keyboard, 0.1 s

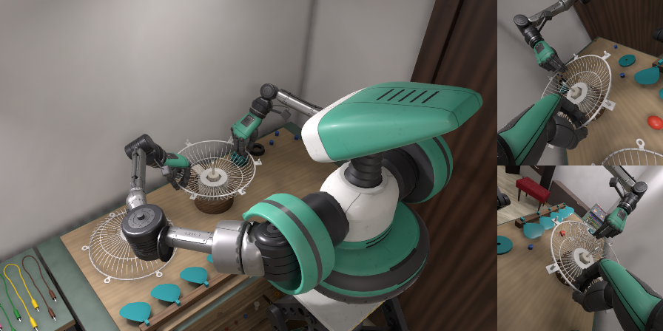R 27 995 1179, -1 100 -1, -77 -1 -64, 0, tips 16 40 124, 23 54 125, 7 54 125, -10 43 56, -22 42 51. L -176 994 1012, 0 100 0, -76 0 -65, 0, tips 15 -38 124, 24 -52 125, 7 -52 124, -10 -43 56, -22 -42 51. Base. Camera 1159, 2 67 75, 100 -4 0

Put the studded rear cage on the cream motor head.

R> f3 thumb -1 0 1 middle -1 1 1 L> f3
